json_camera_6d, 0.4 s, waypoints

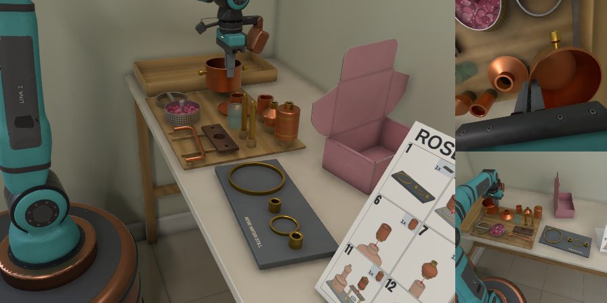R 6 -233 1276, -2 87 49, -35 -46 81, 4. Camera 531, 2 -87 -49
{"arm": {"position": [0.006, -0.233, 1.276], "rotation": [-0.935, 0.160, -0.315, -0.353, -0.463, 0.813], "gripper": 0.004}}

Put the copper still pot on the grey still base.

{"arm": {"position": [0.026, -0.251, 1.129], "rotation": [-0.944, 0.146, -0.295, -0.329, -0.472, 0.818], "gripper": 0.000}}
